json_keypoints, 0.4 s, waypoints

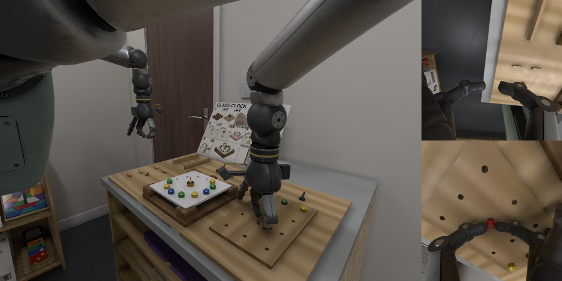R 458 -246 26, 1 0 -100, 64 77 1, 11, tips 0 -16 129, 23 98 133, 0 12 130, -23 95 136. L 486 324 126, 0 -1 -100, 7 -100 1, 18, tips 0 19 129, 23 -103 129, 0 -17 130, -23 -102 129. Base. Camera 93 -452 303, 69 69 -22, 71 -71 0
{"right": {"points": [456.6, -246.9, 145.7, 447.9, -258.4, 25.6, 467.7, -234.5, 25.9], "thumb": [0.0, -16.4, 128.6], "index": [23.0, 98.1, 132.9], "middle": [0.0, 12.3, 129.9], "ring": [-23.0, 94.7, 135.9]}, "left": {"points": [486.0, 324.5, 245.8, 486.9, 304.9, 125.9, 484.3, 342.8, 125.7], "thumb": [0.0, 19.1, 129.0], "index": [23.0, -102.6, 129.0], "middle": [0.0, -16.6, 130.2], "ring": [-23.0, -102.3, 129.3]}, "base": [0.0, 0.0, 0.000]}

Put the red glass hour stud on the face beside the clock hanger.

{"right": {"points": [457.5, -237.5, 176.3, 452.6, -244.7, 56.2, 465.3, -229.3, 56.4], "thumb": [0.0, -12.4, 126.7], "index": [23.0, 88.2, 140.3], "middle": [0.0, 7.9, 128.0], "ring": [-23.0, 92.7, 137.9]}, "left": {"points": [486.0, 324.8, 245.8, 487.0, 305.6, 126.0, 484.2, 342.7, 125.7], "thumb": [0.0, 19.0, 129.0], "index": [23.0, -102.7, 128.9], "middle": [0.0, -16.1, 130.4], "ring": [-23.0, -102.9, 128.7]}, "base": [0.2, 0.4, 0.000]}
